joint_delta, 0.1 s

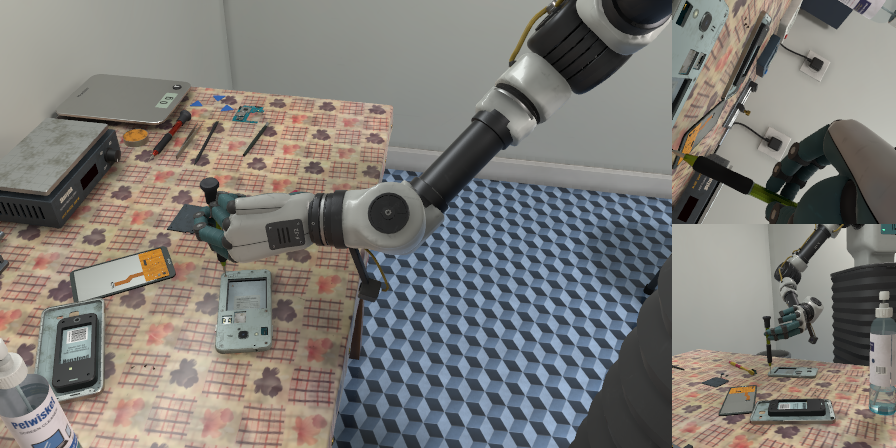R joints -32 40 88 -73 -47 48, 302 -569 119, 15 -97 -19, 99 15 2, 4, tips 15 37 124, 24 56 125, 6 57 125, -10 37 58, -21 40 53. Torso joints 401. Camera 508 -36 577, -45 -62 -65, -82 58 1

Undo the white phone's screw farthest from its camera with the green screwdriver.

R411612472355553736496t504527488i498487495m499485492r500500500l500500500
